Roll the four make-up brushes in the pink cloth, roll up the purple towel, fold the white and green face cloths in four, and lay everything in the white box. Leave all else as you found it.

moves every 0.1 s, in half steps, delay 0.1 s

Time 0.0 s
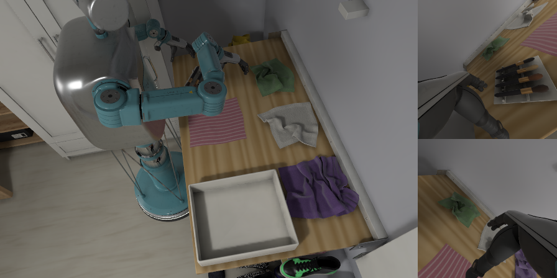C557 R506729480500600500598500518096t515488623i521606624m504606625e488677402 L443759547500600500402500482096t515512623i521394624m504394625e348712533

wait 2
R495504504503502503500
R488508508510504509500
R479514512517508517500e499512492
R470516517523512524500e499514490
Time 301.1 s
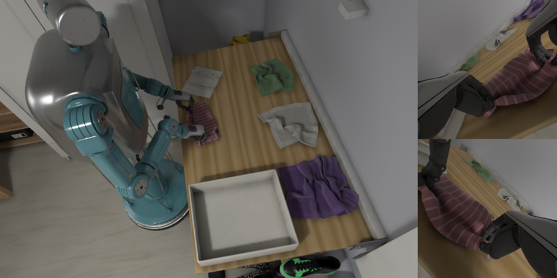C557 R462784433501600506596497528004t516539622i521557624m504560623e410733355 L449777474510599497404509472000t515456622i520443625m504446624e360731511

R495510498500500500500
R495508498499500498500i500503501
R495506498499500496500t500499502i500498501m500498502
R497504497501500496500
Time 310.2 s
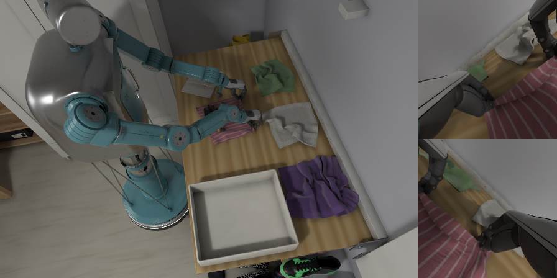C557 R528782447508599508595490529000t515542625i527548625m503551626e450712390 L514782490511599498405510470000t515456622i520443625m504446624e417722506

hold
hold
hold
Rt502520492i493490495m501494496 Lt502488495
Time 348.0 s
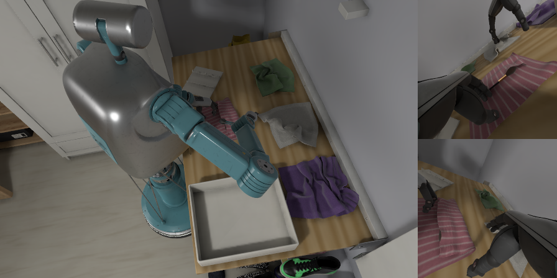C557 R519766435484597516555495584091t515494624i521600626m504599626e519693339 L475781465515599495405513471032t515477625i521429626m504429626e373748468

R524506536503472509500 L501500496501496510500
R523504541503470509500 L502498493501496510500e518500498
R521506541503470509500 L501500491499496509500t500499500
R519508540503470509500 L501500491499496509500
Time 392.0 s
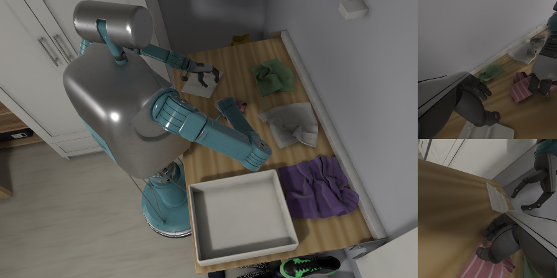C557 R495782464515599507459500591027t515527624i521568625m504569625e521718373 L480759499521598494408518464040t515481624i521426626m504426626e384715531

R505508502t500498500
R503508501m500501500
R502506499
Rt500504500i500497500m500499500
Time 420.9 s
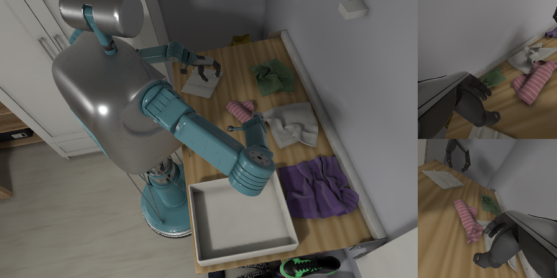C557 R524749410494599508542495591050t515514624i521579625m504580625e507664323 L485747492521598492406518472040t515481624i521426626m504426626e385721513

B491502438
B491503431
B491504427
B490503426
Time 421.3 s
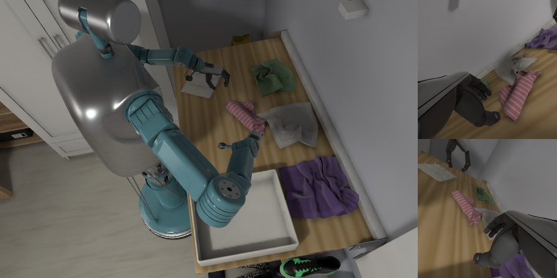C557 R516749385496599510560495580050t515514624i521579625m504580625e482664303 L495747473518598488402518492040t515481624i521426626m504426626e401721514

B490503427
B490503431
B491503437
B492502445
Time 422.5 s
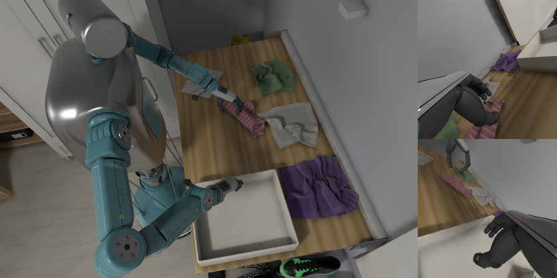C557 R494749350499599510582495557050t515514624i521579625m504580625e437664283 L503747440514597483404518523040t515481624i521426626m504426626e426721509

L504502511500492500500t500501500i500499500m500499500
L510502522503484501500t500502500i500498500m500498500
L513506531503476503500t500503500i500497500m500497500
L519510540504470505500t500502500
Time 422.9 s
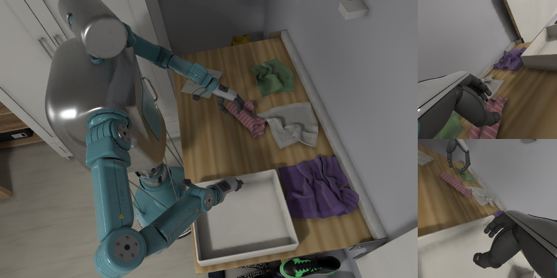C557 R494749350499599510582495557050t515514624i521579625m504580625e437664283 L505748446514598486402516511044t515483624i521424626m504424626e426722508

L520512544504468505500t500504500i500496500m500496500
L520514544504468505500t500502500i500498500m500498500
L519516542504468505500t500504500i500496500m500496500
L519518540505470507500t500502500i500498499m500498499
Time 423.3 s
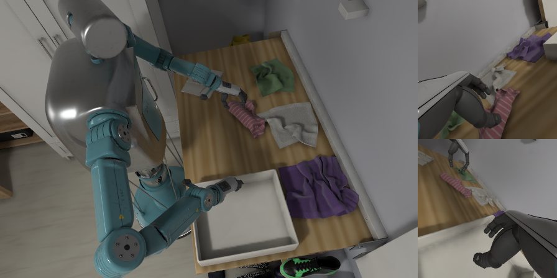C557 R494748350499599510582495557050t515514624i521579625m504580625e437664283 L508751454513599491401512491049t515485624i521421626m504421626e426723506

L519518536503472508500t500504500i500496499m500496499
L518520534502474506500t500502500i500498500m500498500
L518522532502474506500t500504500i500497500m500497500
L517522530501476508500t500502500
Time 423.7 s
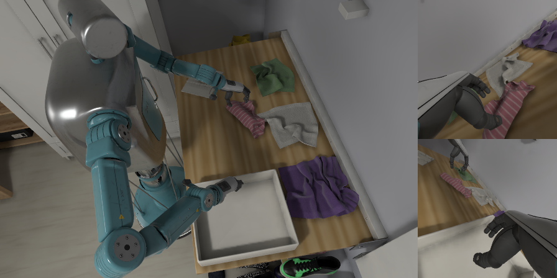C557 R494748350499599510582495557050t515514624i521579625m504580625e437664283 L512755461510599494404508472056t515489624i521417625m504417625e427724502

L516524528501478508500t500503500i500498500m500498500
L515526524501478508500i500498500m500498500
L513530525501480508500t500502500i500498500m500498500
L514532522501480508500t500502500i500498500
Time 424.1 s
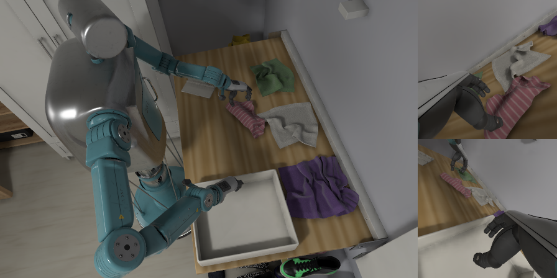C557 R494748350499599510582495557050t515514624i521579625m504580625e437664283 L515760467504600495410502457061t515491624i521415625m504415625e430724499

L514536521499482509500t500502500i500498500m500498500e515496488
L513538519499484509500
L509532514498488507500
L505522509499492504500
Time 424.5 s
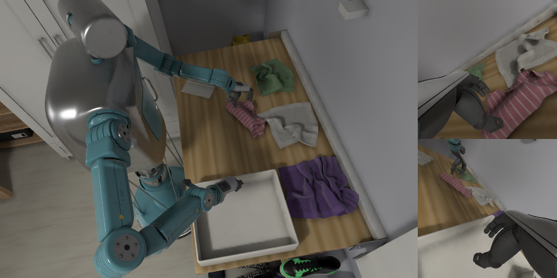C557 R494749350499599510582495557050t515514624i521579625m504580625e437664283 L517768471498600495415496447065t515493624i521413625m504413625e433724496

L502512506499496503500
L501504502500498500500
hold
hold
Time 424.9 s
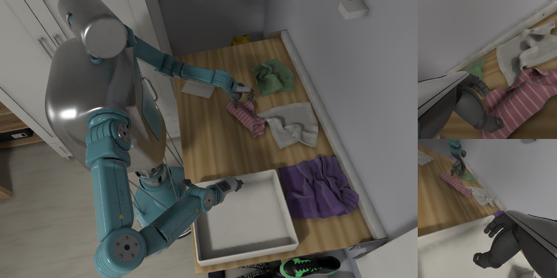C557 R494749350499599510582495557050t515514624i521579625m504580625e437664283 L518769471498600495416495446065t515493624i521413625m504413625e433724496

L499506496t500502500i500498500m500498500
L497510492
L496516489t500504500i500496500m500496500
L495518487499500498500t500502500i500498500m501498500
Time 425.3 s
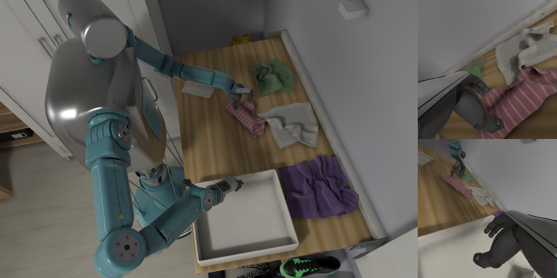C557 R494749350499599510582495557050t515514624i521579625m504580625e437664283 L517771470498600494416495445069t515495624i521411625m504411625e433724495

L493522487501500497500t500504500i500497500m501497500
L495522491m500498500
L496520495
L499518498
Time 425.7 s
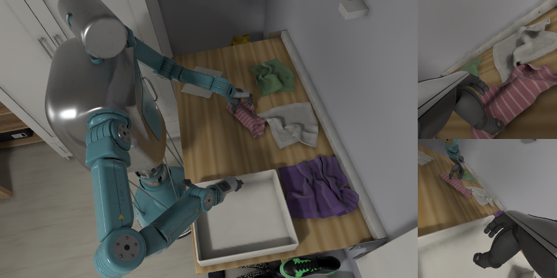C557 R494749350499599510582495557050t515514624i521579625m504580625e437664283 L516776468499600495416496445075t515498624i521408625m504408625e431725493

L499518498499500498500
L499518498501500497500
L500518500
L500516500
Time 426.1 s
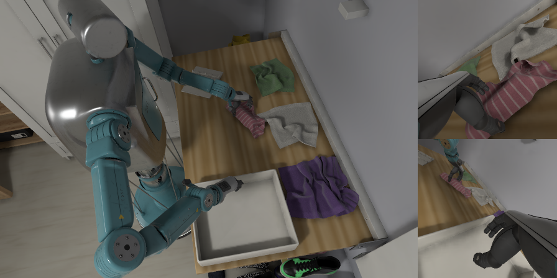C557 R494748350499599510582495557050t515514624i521579625m504580625e437664283 L516779468500600496416497445075t515499624i521408625m504408625e431726492

L500516500
L500514500
L500512500
L500508500501500497500
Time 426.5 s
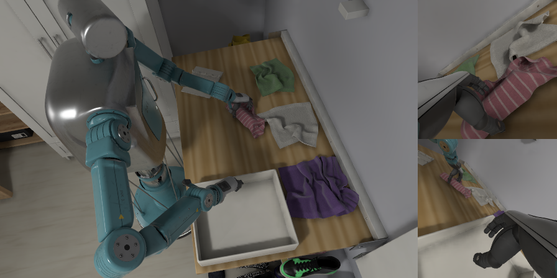C557 R494748350499599510582495557050t515514624i521579625m504580625e437664283 L516782468500600496416497445075t515499624i521408625m504408625e430726491

hold
L500502500500500500500
hold
hold
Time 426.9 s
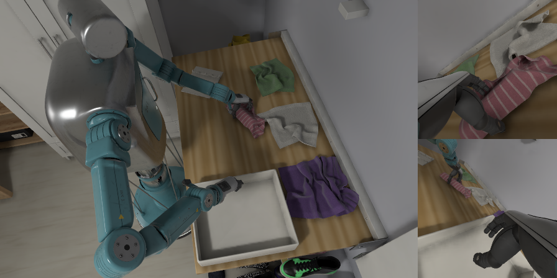C557 R494749350499599510582495557050t515514624i521579625m504580625e437664283 L516783468500600496416498445075t515499624i521408625m504408625e430726491

hold
Lt500497500i500503500m500501500
Lt500493500i500505500m500502500
Lt500499500i500502500m500501500
Lt500495500i500504500m500503500
L498500501t501492500i500506500m500505500
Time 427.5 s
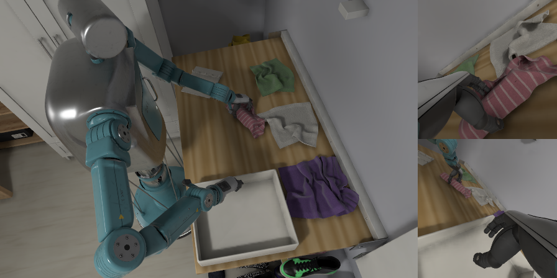C557 R494749350499599510582495557050t515514624i521579625m504580625e437664283 L516783468500600496416498445069t515495624i521412625m504409625e430726491

Lt501489500i499508500m500505500
Lt500489500i500508500m500506500
L500500500502500499500t500502500i500499500m500502500
Lm500502500
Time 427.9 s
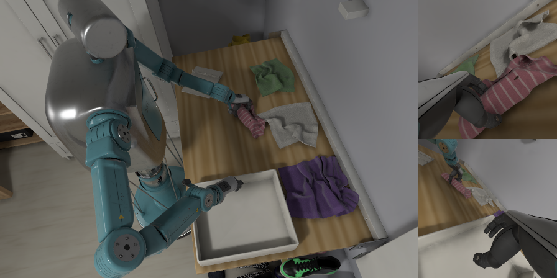C557 R494748350499599510582495557050t515514624i521579625m504580625e437664283 L516783468501600496416498445052t515485625i521420625m504416625e430727491

L500500500t500504500i500498500m500502500
hold
Lt500498500i500503500m500502500
L500500500499500498500t500497500
Lt500492500i500505500m500502500
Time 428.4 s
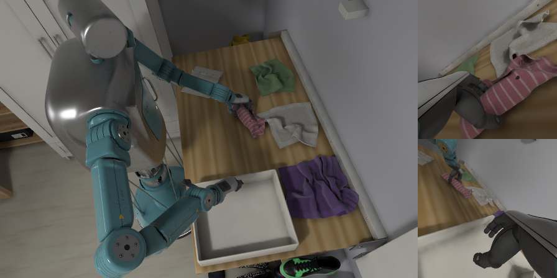C557 R494749350499599510582495557050t515514624i521579625m504580625e437664283 L516783468501600496416499445053t515487625i521420625m504418625e430727491

Lt499500500i500501500m501500500
Lt500497500i500503500m500502500
Lt500493499i500505500m500504500
L498500501t501489498i500507499m500505499
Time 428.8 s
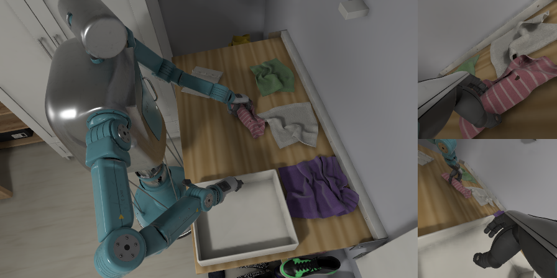C557 R494749350499599510582495557050t515514624i521579625m504580625e437664283 L516783468502600496416499445048t515484624i521423625m504420625e430727491

Li500507499m500505499
Lt501490499i500508499m500504499
hold
Lm500504500
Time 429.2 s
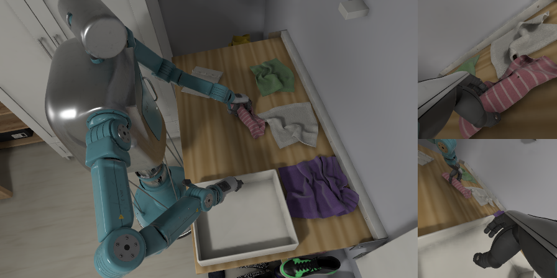C557 R494749350499599510582495557050t515514624i521579625m504580625e437664283 L516783468502600496416499445044t515482624i521423625m504422625e430727491

hold
L500502500502500499500
Lt500489498i499508499m500504499
hold
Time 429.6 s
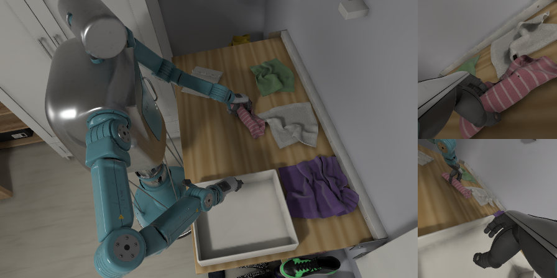C557 R494749350499599510582495557050t515514624i521579625m504580625e437664283 L516783468502600497416500445034t516476623i521428625m504426625e429727491

Lt500492499i500506500m500504500
Lt500494499i500506499m500503500
Lm500503500
Lt500493499i500506499m500504499
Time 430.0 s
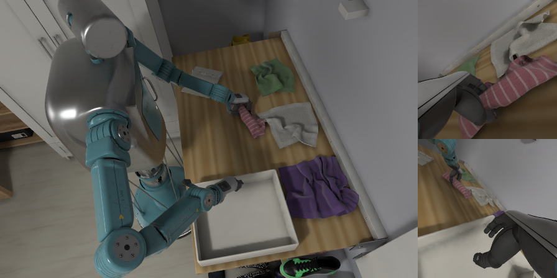C557 R494748350499599510582495557050t515514624i521579625m504580625e437664283 L516783468502600497416500445031t515475623i521430625m504428625e430727491

Li500506499
hold
Li500506499
Lt501492499m500503500
